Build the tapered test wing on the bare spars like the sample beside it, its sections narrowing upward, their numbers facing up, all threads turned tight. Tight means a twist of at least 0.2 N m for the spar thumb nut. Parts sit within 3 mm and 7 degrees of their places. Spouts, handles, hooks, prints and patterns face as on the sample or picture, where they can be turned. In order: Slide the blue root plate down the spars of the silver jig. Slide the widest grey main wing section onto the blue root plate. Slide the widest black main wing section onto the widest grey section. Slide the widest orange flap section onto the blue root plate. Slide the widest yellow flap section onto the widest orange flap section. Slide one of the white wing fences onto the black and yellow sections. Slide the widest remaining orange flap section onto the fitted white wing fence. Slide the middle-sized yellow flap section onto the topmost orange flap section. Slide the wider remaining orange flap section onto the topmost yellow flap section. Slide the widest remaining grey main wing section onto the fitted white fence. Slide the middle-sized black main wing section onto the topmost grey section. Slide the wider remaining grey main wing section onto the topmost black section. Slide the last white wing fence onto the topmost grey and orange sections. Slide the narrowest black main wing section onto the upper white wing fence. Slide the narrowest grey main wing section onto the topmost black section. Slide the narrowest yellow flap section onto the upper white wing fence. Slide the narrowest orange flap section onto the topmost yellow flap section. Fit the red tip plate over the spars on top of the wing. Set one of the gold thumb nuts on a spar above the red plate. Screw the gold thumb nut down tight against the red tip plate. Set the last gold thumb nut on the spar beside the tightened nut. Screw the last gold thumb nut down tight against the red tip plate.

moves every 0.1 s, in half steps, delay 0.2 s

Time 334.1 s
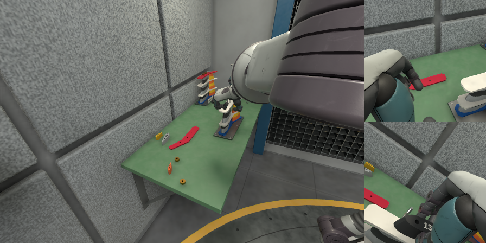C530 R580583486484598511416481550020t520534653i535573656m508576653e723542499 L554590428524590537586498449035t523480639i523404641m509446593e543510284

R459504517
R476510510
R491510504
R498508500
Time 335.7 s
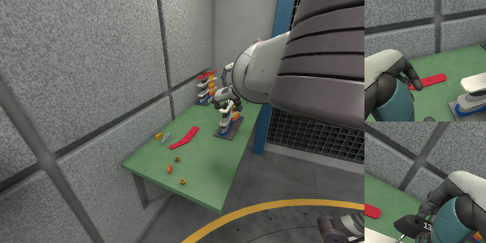C530 R570579489486598511422482560020t520534653i535573656m508576653e708541502 L554590428524590537586498449035t523480639i523404641m509446593e543510284

hold
R500500500500502500500
R499502502
R497504503
R497504505
R499504504t508538486m499486494
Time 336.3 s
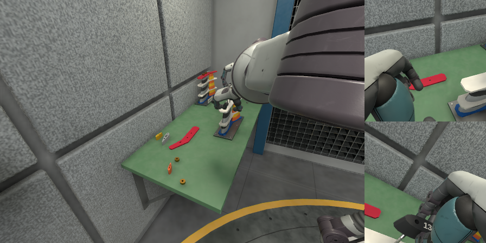C530 R570580489486598511422482561020t520534653i535573656m508576653e708541502 L554590428524590537586498449035t523480639i523404641m509446593e543510284

R500506502
R500510500
R500510500
R500510500
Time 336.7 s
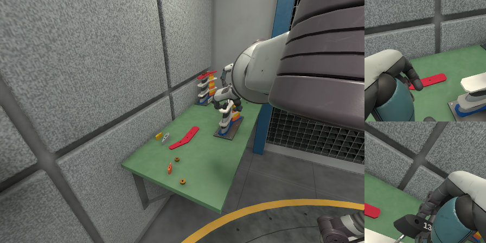C530 R570581490486598511422483560020t521534653i535573656m508575653e708541502 L554590428524590537586498449035t523480639i523404641m509446593e543510284

R500510500
R500510500
R500508500
R500500500
